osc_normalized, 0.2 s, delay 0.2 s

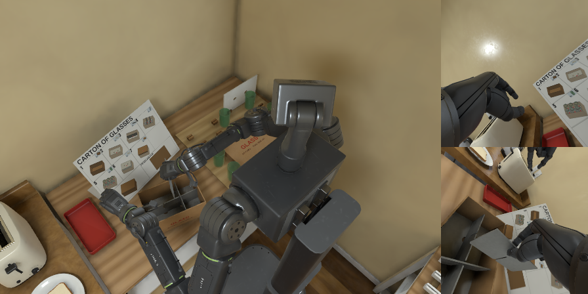R 448 154 1063, 24 -9 -97, 58 81 7, 0, tips 12 34 104, 14 44 106, 6 38 53, -8 35 47, -18 35 43. L 473 378 1157, 69 14 -71, -69 -15 -71, 9, tips 13 -24 104, 13 -55 105, 6 -37 62, -9 -34 56, -18 -33 50. Base. Camera -174 449 2173, 44 -40 -81, -67 -74 0

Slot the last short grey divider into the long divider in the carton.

[-0.046, 0.098, 0.000, -0.001, 0.008, 0.080, 1.00, 0.009, -0.001, 0.002, 0.000, 0.000, 0.000, 0.000, 0.000, 0.000, 0.000, 0.000, 0.000, 0.000, 0.000, 0.000, 0.000, 0.000, 0.000, 0.000, 0.000, 0.000, 0.78, 0.000, 0.000, 0.000, 0.000, 0.000, 0.000, 0.000, 0.000, 0.000, 0.000, 0.000, 0.000, 0.000, 0.000, 0.000, 0.000, 0.000, 0.000]
